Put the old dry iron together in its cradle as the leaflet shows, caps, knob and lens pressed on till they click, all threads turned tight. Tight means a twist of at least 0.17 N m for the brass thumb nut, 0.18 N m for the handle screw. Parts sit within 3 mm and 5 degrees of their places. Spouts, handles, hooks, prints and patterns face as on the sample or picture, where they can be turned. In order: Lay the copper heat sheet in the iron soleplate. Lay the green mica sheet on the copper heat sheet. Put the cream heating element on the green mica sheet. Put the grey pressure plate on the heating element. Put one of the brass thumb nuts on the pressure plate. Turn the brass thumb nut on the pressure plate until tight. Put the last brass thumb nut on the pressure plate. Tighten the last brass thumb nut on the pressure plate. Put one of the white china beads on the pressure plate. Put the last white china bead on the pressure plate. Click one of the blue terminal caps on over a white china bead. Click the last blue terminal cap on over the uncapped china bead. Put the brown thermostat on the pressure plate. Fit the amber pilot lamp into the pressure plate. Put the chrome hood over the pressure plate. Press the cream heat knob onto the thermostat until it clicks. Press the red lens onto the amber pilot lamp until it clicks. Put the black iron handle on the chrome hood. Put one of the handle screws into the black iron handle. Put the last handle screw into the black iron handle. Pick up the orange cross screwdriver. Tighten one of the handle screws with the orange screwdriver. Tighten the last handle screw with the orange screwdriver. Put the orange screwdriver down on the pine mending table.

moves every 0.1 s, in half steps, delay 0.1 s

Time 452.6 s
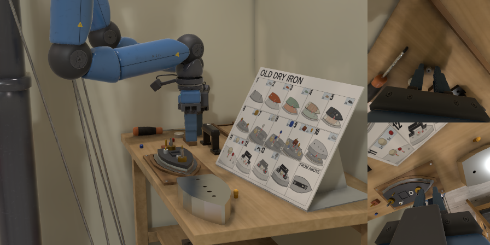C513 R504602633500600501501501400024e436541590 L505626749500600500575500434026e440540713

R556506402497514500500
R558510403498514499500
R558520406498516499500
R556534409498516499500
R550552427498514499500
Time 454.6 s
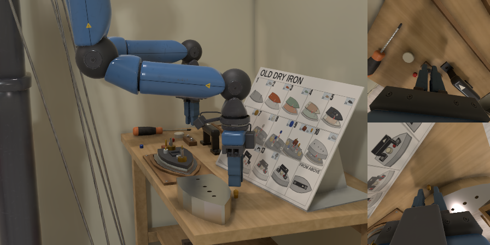C513 R529619594500600500479500402026e451542598 L503612729500600501575500434012e427542704

L491484393
L489486392
L490486390
L489486392497502500500
L487486390
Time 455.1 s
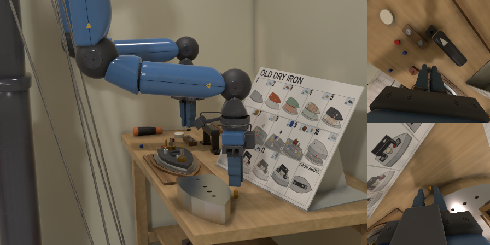C513 R529619595500600500479500402026e451542598 L501608699500600501575500433012e421542702

L489490392
L490494397
L487500410
L488510439
L492516467500500500500
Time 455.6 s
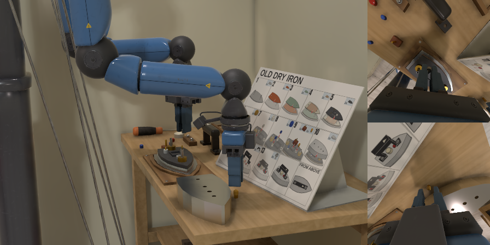C513 R529619594500600500479500402026e451542598 L498606675500600500574500433012e422542701

L495512486
L498504496
hold
hold
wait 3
L499510502
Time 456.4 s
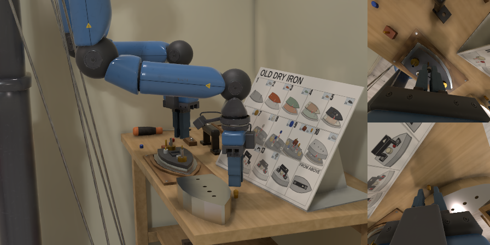C513 R529619594500600500479500402026e451542598 L496609670500600500574500433012e423542701

L499518502
L500518500
L502516501
L500512500
L500508500
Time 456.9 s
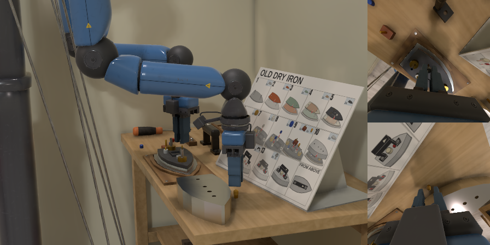C513 R529619595500600500479500402026e451542598 L496613670500600500574500433012e423542700

L500506500
L500506500
hold
hold
hold
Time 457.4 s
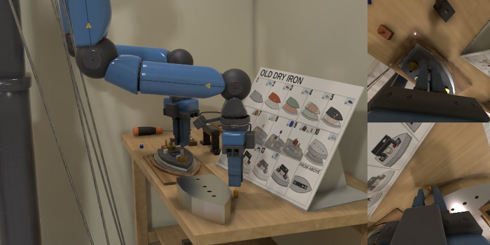C513 R529619595500600500479500402026e451542598 L496614670500600500574500433012e423542700

L500504500
L500508500
L500512500
L500516500
L500514500
L500510500
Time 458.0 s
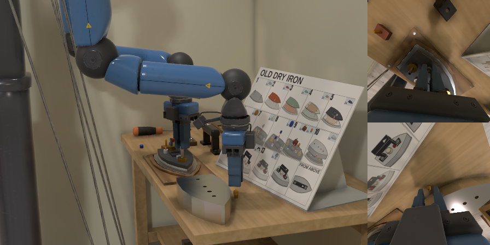C513 R529619595500600500479500402026e451542598 L496617670500600500574500433012e424542700

hold
hold
hold
L500502500
L500500500500500500510
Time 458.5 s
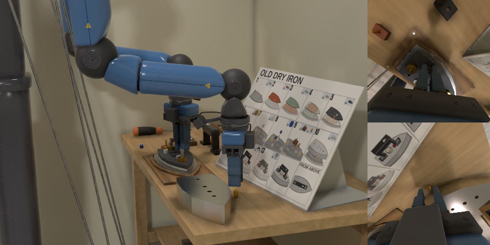C513 R529619595500600500479500402026e451542598 L496618670500600500574500433012e424542700

hold
hold
hold
hold
hold
